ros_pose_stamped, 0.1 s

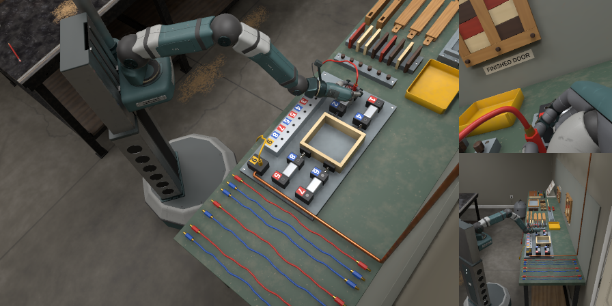R 806 -201 893, 84 33 -44, 39 -92 5, 2, tips 19 33 106, 19 55 108, 6 45 63. Base. Camera 326 -1014 2100, -3 50 -87, 96 -22 -16
pose: {position: {x: 0.8060, y: -0.2006, z: 0.8934}, orientation: {x: -0.828, y: -0.182, z: -0.524, w: 0.084}}
gripper: {position: 0.0017}
thumb: {thumb_x: 0.0190, thumb_y: 0.0332, thumb_z: 0.1064}
index: {index_x: 0.0187, index_y: 0.0547, index_z: 0.1084}
middle: {middle_x: 0.0063, middle_y: 0.0451, middle_z: 0.0632}
base: {forward: 0.0000, left: 0.0000, turn_left: 0.000}

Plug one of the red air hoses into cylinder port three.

pose: {position: {x: 0.8051, y: -0.2006, z: 0.8983}, orientation: {x: -0.827, y: -0.183, z: -0.525, w: 0.084}}
gripper: {position: 0.0000}
thumb: {thumb_x: 0.0190, thumb_y: 0.0322, thumb_z: 0.1064}
index: {index_x: 0.0187, index_y: 0.0557, index_z: 0.1084}
middle: {middle_x: 0.0063, middle_y: 0.0452, middle_z: 0.0632}
